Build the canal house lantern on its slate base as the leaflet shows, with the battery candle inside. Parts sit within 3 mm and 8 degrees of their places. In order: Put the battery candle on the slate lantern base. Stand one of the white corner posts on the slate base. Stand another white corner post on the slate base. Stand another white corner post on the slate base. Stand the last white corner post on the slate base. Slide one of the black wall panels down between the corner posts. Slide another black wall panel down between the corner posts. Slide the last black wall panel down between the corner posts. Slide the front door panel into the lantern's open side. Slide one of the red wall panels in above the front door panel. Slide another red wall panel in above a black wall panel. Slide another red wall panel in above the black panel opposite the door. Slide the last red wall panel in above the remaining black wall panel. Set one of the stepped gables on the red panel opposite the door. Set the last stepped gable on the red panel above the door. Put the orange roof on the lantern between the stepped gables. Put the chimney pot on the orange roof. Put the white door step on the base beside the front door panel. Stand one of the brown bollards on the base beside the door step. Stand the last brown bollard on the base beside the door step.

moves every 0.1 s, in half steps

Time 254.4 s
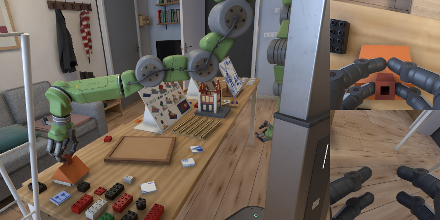C519 R638661568472542586568445548029t518477647i518522647m482522647r482478647e629567489 L394606436476597509535500594000t518508642i518497640m482483646r482518646e485531437

Lt500491495i500513492m500529484r500470484
Lt500498499i500504499m500520491r500479491
Lt500505502i500494503m500511496r500488496
Lt500511504i500485506m500501500r500498500
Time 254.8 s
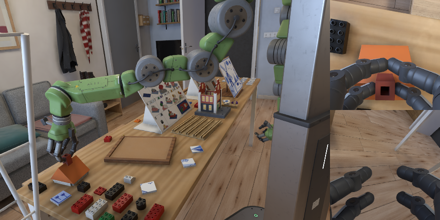C519 R638661568472542586568445548029t518477647i518522647m482522647r482478647e629567489 L394606436476597509535500594000t518509642i518496641m482483646r482518646e485531437

Lr500498499
Lt500498499i500502498m500515494r500486494
Lt500484492i500522488m500528486r500472486
Lt500478489i500529483m500534481r500466481
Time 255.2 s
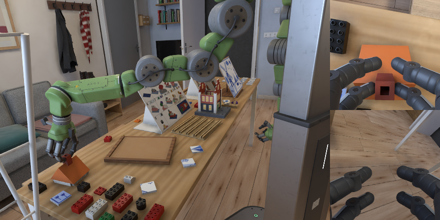C519 R638661568472542586568445548029t518477647i518522647m482522647r482478647e629567489 L394606436476597509535500594002t518511642i518493641m482483646r482518645e485531437

Lt500485492i500521488m500533482r500467482
Lt500494498i500508497m500525488r500475488
Lt500501501i500499502m500516494r500484494
Lt500508503i500489505m500506498r500494498
Lt500511504i500486506m500502500r500498500
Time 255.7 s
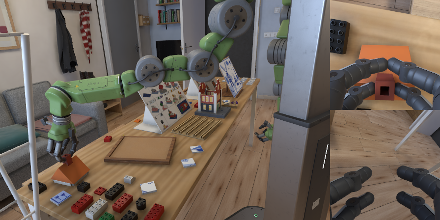C519 R638661568472542586568445548029t518477647i518522647m482522647r482478647e629567489 L394606436476597509535500594000t518510642i518495641m482483646r482518646e485531437

Lt500504502i500493503m500508498r500492498
Lt500490496i500513494m500522491r500478491
Lt500479489i500528483m500534481r500466481
Lt500482490
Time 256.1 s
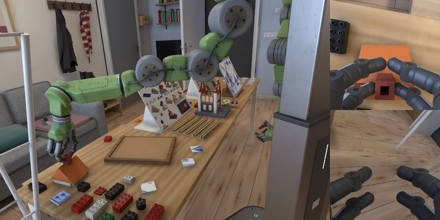C519 R638661568472542586568445548029t518477647i518522647m482522647r482478647e629567489 L394606436476597509535500594000t518508641i518496640m482483646r482517646e485531437

Lt500491495i500513492m500530484r500470484
Lt500498499i500504499m500521491r500479491
Lt500505502i500494503m500511496r500489496
Lt500511505i500485506m500502500r500499500
Lt500510504i500486505
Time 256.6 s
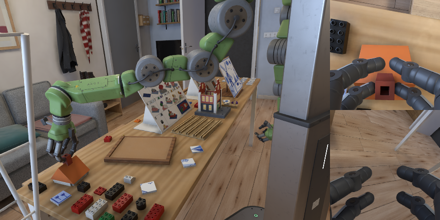C519 R638661568472542586568445548029t518477647i518522647m482522647r482478647e629567489 L394606436476597509535500594004t518512643i518492642m482482646r482518646e485531437

Lt500498499i500503498m500515494r500485494
Lt500483492i500522488m500528486r500471486
Lt500478489i500529483m500534481r500466481
Lt500485493i500520489m500533482r500467482
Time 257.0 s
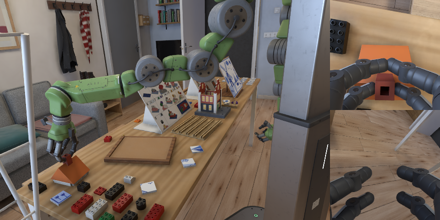C519 R638661568472542586568445548029t518477647i518522647m482522647r482478647e629567489 L394606436476597509535500594000t518507641i518497639m482483645r482517645e485531437

Lt500495497i500508497m500525488r500475488
Lt500502501i500499502m500516494r500484494
Lt500508503i500490505m500506498r500494498
Lt500511504i500486506m500502500r500498500
Lt500504502i500493503m500508498r500492498
